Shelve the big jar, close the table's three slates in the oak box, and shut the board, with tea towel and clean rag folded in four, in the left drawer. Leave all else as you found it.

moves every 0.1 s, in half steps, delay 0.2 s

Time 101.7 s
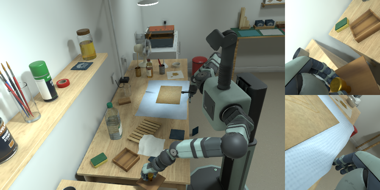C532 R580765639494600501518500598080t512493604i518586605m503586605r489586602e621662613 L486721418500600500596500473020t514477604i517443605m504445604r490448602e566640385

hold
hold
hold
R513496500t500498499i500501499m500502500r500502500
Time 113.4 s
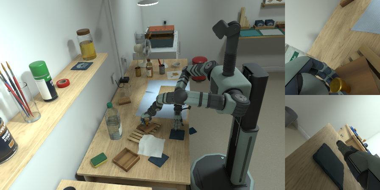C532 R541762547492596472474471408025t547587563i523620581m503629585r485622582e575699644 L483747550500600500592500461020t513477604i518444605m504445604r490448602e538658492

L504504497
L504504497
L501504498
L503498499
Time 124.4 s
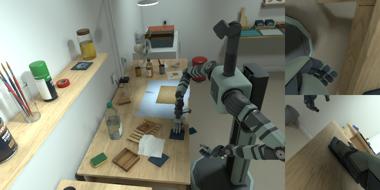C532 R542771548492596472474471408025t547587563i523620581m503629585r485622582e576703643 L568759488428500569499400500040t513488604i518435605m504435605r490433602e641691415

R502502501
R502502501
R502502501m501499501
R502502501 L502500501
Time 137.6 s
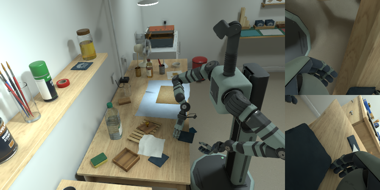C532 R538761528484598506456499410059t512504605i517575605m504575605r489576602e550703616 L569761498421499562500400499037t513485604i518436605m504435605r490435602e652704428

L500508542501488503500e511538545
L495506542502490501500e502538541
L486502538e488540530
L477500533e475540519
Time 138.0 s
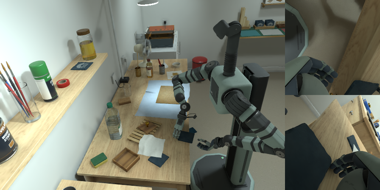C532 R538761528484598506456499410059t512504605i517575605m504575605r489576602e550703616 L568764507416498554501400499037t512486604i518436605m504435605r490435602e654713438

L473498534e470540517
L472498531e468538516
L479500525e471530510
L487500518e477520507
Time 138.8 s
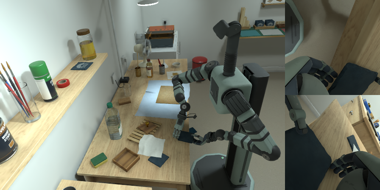C532 R538761528484598506456499410059t512504605i517576605m504575605r489576602e550703616 L560764518415499552501400499037t512486604i518436605m504436605r490435602e646724443

L499500502t500498500i500502500m500502500r500502500
L499502502t501496500m500501500r500504500e487504496
L499502502t501483497i500509499m500505499r500505500e480506490
L497502501t500498500i500502500m500502500r500503500e484506492
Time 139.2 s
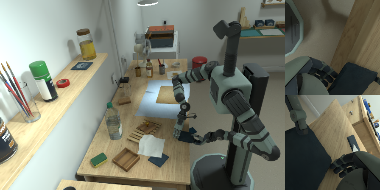C532 R538761528484598506456499410059t512504605i517576605m504575605r489576602e550703616 L560764518415499552501400498035t512484605i518437605m504437605r490437602e644724443

Lt500497500i500502500r500502500e490504497
Lt501488497i500508498m500505499
Lt500502500i500501500m500501500
Lm500502500
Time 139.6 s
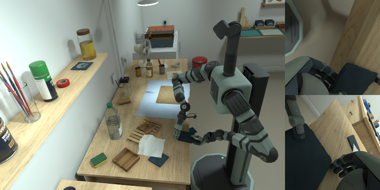C532 R538761528484598506456499410059t512504605i517576605m504575605r489576602e550703616 L559764518415499552501400499023t513477604i518442605m504439605r490440602e642725441

Lt499505502i500498501r499502500
Lt500499501i500503500m500504500r499505500
Li500504500m500504500r500506500
Lt500495500i500504500m500504500r500506500
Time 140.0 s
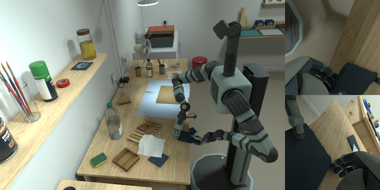C532 R538761528484598506456499410059t512504605i517576605m504575605r489576602e550703616 L559764518415499552501400499022t513477604i518443605m504442605r489442602e642725442

Lt500496500i500504500m500504500r500506500
Lt500496500i500504500m500504500r500506500
Lt500496500i500504500m500504500r500506500
Lt500496500i500504500m500504500r500506500
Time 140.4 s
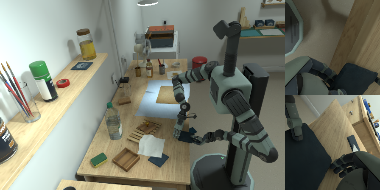C532 R538761528484598506456499410059t512504605i517576605m504575605r489576602e550703616 L559764518415499552501400499012t513472604i518448605m504447605r489450603e642725442

Lt500496500i500504500m500504500r500506500
Lt500496500i500505500m500504500r500501499
Lt499500500i500505500m500504500
Li500505500m500505500
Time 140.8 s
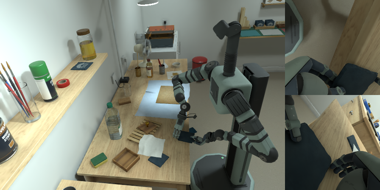C532 R538761528484598506456499410059t512504605i517576605m504575605r489576602e550703616 L559764518415499553501400499004t513469605i518453605m504452605r489454603e642725442

Li500500499m500505500
Lt500497499i500502499m500499500
Lt502481493i499509496m500502498r501501500
Lt504468484i498517492m500506495r501503499
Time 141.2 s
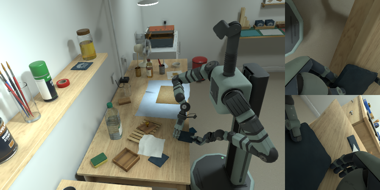C532 R538761528484598506456499410059t512504605i517576605m504575605r489576602e550703616 L559764518415499552501400499003t512471605i518455605m504455606r489454602e642725442

Lt506462477i498523488m501511494r501505498
Lt506464478i498523487m501511494r500506497
Lt505465478
hold
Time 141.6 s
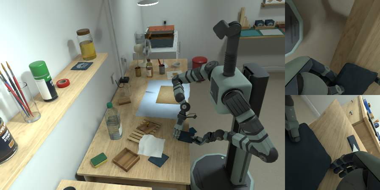C532 R538761528484598506456499410059t512504605i517576605m504575605r489576602e550703616 L559764518415499553501400499000t513466604i518455605m505455605r490454602e642725442

Lr501505498
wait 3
R496494503 L500492500
R491488505 L499486497e487498489
R483480507t500499500 L497482492e479496479
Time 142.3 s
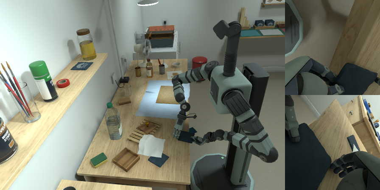C532 R538761528484598506456499410059t513504605i517576605m504575605r489576602e550703616 L559764518415499552501400499000t513466604i517455605m505455604r490455601e642725442

R478478509500502500500i501501500m500501500 L494480484e477492474
R473478509498502499500t500499500 L493480481500502500500
R472478509497502496500t500498500m500502500r500502500 L492480479
R471478510498502495500i500501500 L492482479498502499500
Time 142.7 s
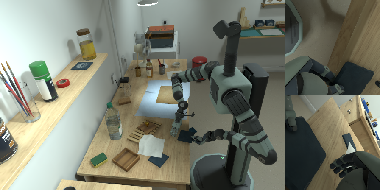C532 R533757530484599506455498411060t513503605i518576606m504576605r489576602e549699618 L558760515415499553501400499000t513466604i517455605m505455604r490456601e638723436

R471480510497504492500t500498500i500502500m500502500r500502500 L492482479
R472480509495504491500e499488506 L492482479
R471480510497504492500t500498500i500502500m500502500r500502500e499490506 L491482478
R471480510497504492500 L492482479500502500500
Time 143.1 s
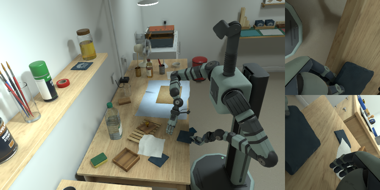C532 R526753531490599504453499412064t513501605i518578606m504578605r489578602e548695619 L556756510416500554500400500000t513466604i517455605m505455604r490456601e635720430

R471480510497504492500t500498500i500502500m500502500r500502500 L492484479
R471480510495504491500 L492482479500502500500
R473482509495504491500t500498500i500502500m500502500r500502500 L494482480
R476484508498502495500 L495486482
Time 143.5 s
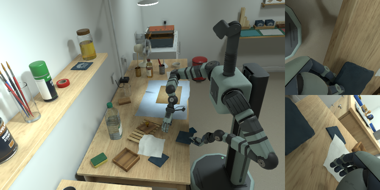C532 R520749534496600502451500413068t512499605i518580606m504580605r489580602e547691620 L554753505416500555499400500000t513466604i517455605m505455604r490456601e630715424

R484488506500502496500 L495490487
R494494504
R499496502498500499500
L504498502500502500500
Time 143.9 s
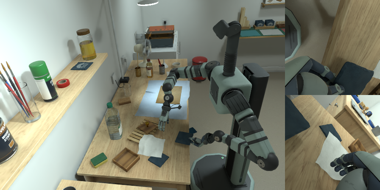C532 R516746535500600501449501414071t512498605i518581606m504581605r489581602e546689620 L553751502416500555499400500000t513466604i517455605m505455604r490456601e628711420

hold
hold
B500501500
B504508504
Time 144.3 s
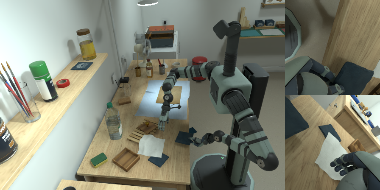C532 R516746535500600500449500414071t512497605i518581606m504581605r489581602e547689621 L553751502417501556499400500000t513466604i517455605m505455604r490456601e627710419

B511520510
B518534515
B523544519
B526549522
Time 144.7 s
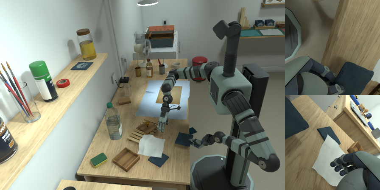C532 R512746525500600499452499412071t512497605i518581606m504581605r489581602e540689610 L550750494416501553499400500000t513466604i517455605m505455604r490456601e626710411

R502500496 B526547522
B522541520
L505496509 B516531515
B509518508
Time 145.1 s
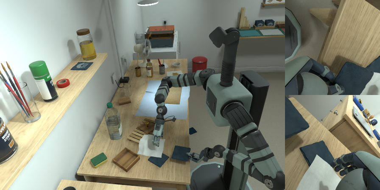C532 R502747495500600501457501410071t512497605i518581606m504581605r489581602e525689584 L541751466412501548499400499000t513466604i517455605m505455604r490456601e623710391

hold
hold
hold
hold
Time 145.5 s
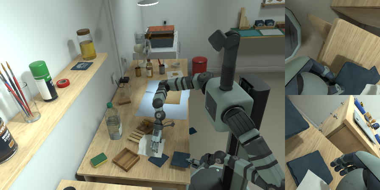C532 R501746490500600500459500409071t512498605i518581606m504581605r489581602e522689579 L541751461412501547499400500000t513466604i517455605m505455604r490456601e624711387

hold
hold
hold
hold
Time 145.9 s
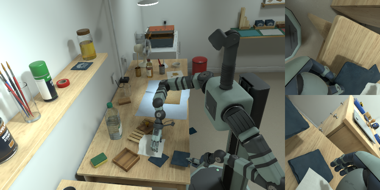C532 R500746490500600500459500409071t512498605i518581606m504581605r489581602e522689578 L540751461412501547499400500000t513466604i517455605m505455604r490456601e623710387

R504498506 L495494491500504500500
R504500506 L485490475498508499500i498524486m499510494
R503500508500502500500 L476484457498514499500e448426442
R506500512 L473476445497518496500e446400441
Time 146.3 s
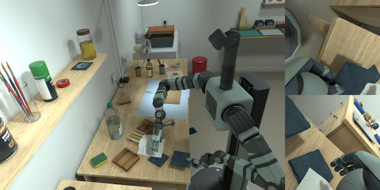C532 R501746490500600500459500409071t512498605i518581606m504581605r489581602e522689579 L539750459413501549499400500000t513467604i517455605m505455604r490456601e619706382

R506498514500502500500 L474474443495518496500e445390449
R506498514 L474474443495518496500e451392463
R506498514500502500500 L470474441497518496500e450392476
R506498514e504500506 L471476444497518496500e440386487
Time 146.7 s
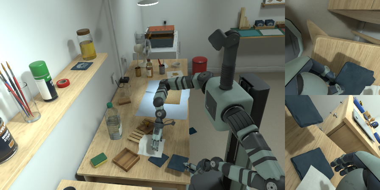C532 R502746493500600500457500410071t512498605i518581606m504581605r489581602e523689581 L532745447420505560497400503000t514467604i518455605m506456604r490456601e608683371

R506500514e506500512 L467474444497518496500e435388497
R506500514500502500500 L465476452497516496500e444410506
R506498514 L458480477495510496500e462460506
R507498512 L454486504492504494500e449484509
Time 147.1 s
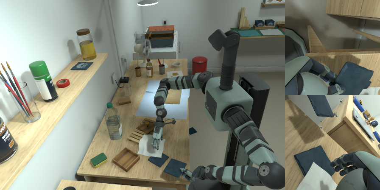C532 R502746495500600500456500410071t512498605i518581606m504581605r489581602e525689584 L525740435429508570494400506000t514467604i518455605m506456604r490456601e595660371

R507498512499502502500 L447488517490502493500e423474516
R506500514 L440488524490502493500
R504500515498502499500 L436488527492502494500
R506500514 L436488527492504494500
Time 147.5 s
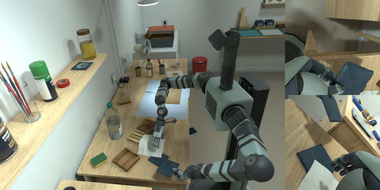C532 R504746498499600500455500411071t512498605i518581606m504581605r489581602e526689586 L513738438432517571489401512000t514467604i518455605m506456604r490456601e580654374

R507498512500502500500 L437488525493504492500
R507498512 L438488523491502491500
R506498514500502500500 L440488524490502493500
R506500514500502500500 L439486526492502494500
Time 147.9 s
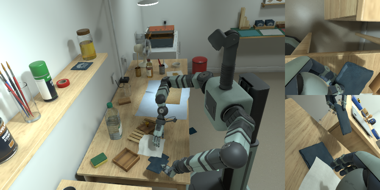C532 R505746500500600500454500411071t512498605i518581606m504581605r489581602e527688589 L499736443435525572483403519000t514467604i518455605m506456604r490456601e562647384

R506500514 L439488526491502491500
R507498512500502500500 L439492526491502491500
R507498512 L442496532491502491500
R507498512500502500500 L447500537491502491500
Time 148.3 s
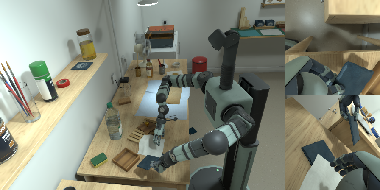C532 R506746503500600500453500412071t512498605i518581606m504581605r489581602e529688591 L485734449438534571477406525000t514467604i518455605m506456604r490456601e550642396

R507498512 L449500542492502489500
R507498512500502500500 L449502542492502489500
R507500512 L449504542492504489500
R506500512500502500500 L449504542492504489500
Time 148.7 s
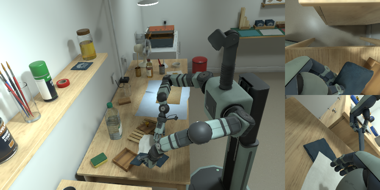C532 R507746506500600500451500413071t512498605i518581606m504581605r489581602e531687594 L473735458443544569470410532000t514467604i518455605m506456604r490456601e540643410

R506498512 L449502542492502489500
R507498512499502502500 L449502542492502489500
R507498512 L449502542492502489500
R507498512500502500500 L449502542491502491500
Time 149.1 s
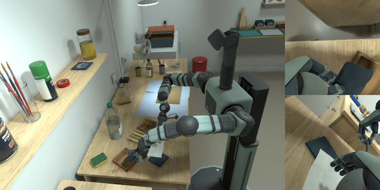C532 R508746509500600500450500413071t512498605i518581606m504581605r489581602e533687596 L462737467449553568463415538000t514467604i518455605m506456604r490456601e531647425

R506498510 L456502536493502492500
R505500507 L467500526496502494500
L482498514
hold
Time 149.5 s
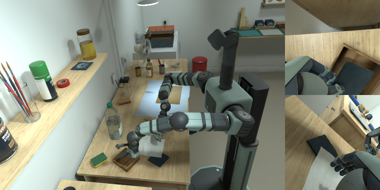C532 R509746511500600500449500414071t512498605i518581606m504581605r489581602e534687599 L452738476454560566458420543000t514467604i518455605m506456604r490456601e527656441

hold
hold
hold
hold
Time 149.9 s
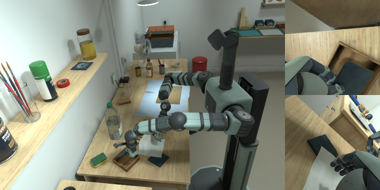C532 R509746511500600500449500414071t512498605i518581606m504581605r489581602e535687599 L451738476454560566458420543000t514467604i518455605m506456604r490456601e527657442

L504498497500500500500
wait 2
L504500497498498504500
L503502499498496508500
L503502499498494508500
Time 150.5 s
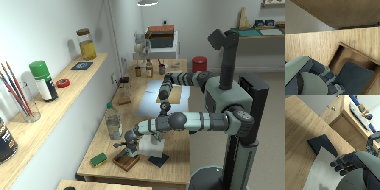C532 R509746511500600500449500414071t512498605i518581606m504581605r489581602e535687599 L451738476453560565459420544000t514467604i518455605m506456604r490456601e527657442

L503502499498494508500
L502502501498494508500
L502502501498496508500
hold
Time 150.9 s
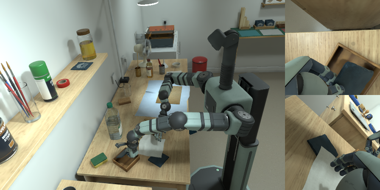C532 R509746511500600500449500414071t512498605i518581606m504581605r489581602e535687599 L451739476447558562461418543000t514467604i518455605m506456604r490456601e527656441

L501498498501498503500
hold
L504498497
hold
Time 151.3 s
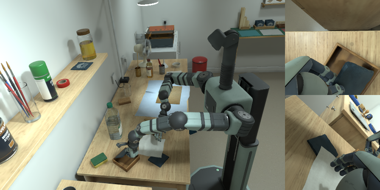C532 R509746511500600500449500414071t512498605i518581606m504581605r489581602e535687599 L451740477445557561463418543000t514467604i518455605m506456604r490456601e527655441

L504500497
L503504499
L503510499
L503512499501500503500
L504512497
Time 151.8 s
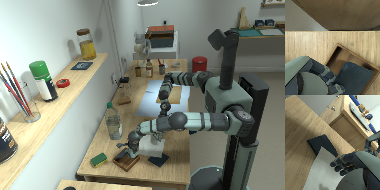C532 R509746511500600500449500414071t512498605i518581606m504581605r489581602e535687599 L451741477445557561463418543000t514467604i518455605m506456604r490456601e527656441

L505512498504500502500
L504512497
L504512497501500503500
L503512499
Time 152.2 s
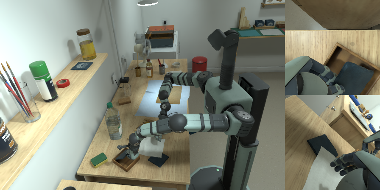C532 R509746511500600500449500414071t512498605i518581606m504581605r489581602e535687599 L451744476444555562464416541000t514467604i518455605m506456604r490456601e527659440

L504512500502500501500
L503512499
L504510497501500503500
L504508497
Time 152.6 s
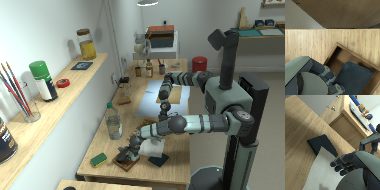C532 R509746511500600500449500414071t512498605i518581606m504581605r489581602e535687599 L451747477444554562464416541000t514467604i518455605m506456604r490456601e526661440

L503506499502500501500
L503502499
hold
hold
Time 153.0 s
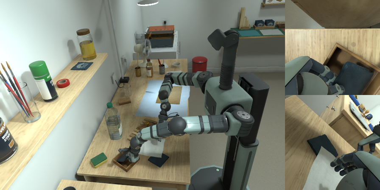C532 R509746511500600500449500414071t512498605i518581606m504581605r489581602e535687599 L451749477443553563465415540000t514467604i518455605m506456604r490456601e526662440

L503496499498500499500t501481491i499513494m499506497r500502499
L500496500495500496500t499500500i500501500m500501500r500501500
L499494502493500492500t500501500i499499500m500499500r500499500
L498494504492500489500t500499500i498500500
L498494504492500489500i499500499
